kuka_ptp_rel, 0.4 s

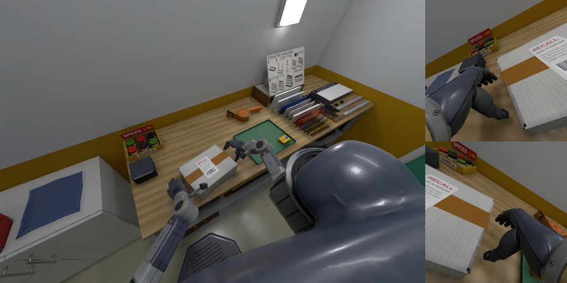R joints -86 -27 102 74 -111 50 134, 470 -368 68, 14 24 -96, 98 13 18, 83, tips 15 -2 124, 21 96 125, 4 95 125, -13 96 121, -27 95 107. L joints 21 3 -77 86 -42 -62 85, 409 -41 69, 22 -17 -96, -96 -23 -18, 83, tips 15 2 125, 21 -96 126, 4 -96 126, -13 -97 121, -27 -93 108. Torso joints 775. Base. Head -29 51. Camera 98 -39 781, 55 -31 -77, -49 -87 0

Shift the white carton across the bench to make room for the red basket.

R: PTP_REL {A1 -0.34, A2 -0.19, A3 0.12, A4 -0.17, A5 0.16, A6 -0.12, A7 0.07}
L: PTP_REL {A1 -0.19, A2 0.43, A3 0.06, A4 -0.05, A5 0.39, A6 -0.10, A7 0.04}
L: GRIP(82.8)
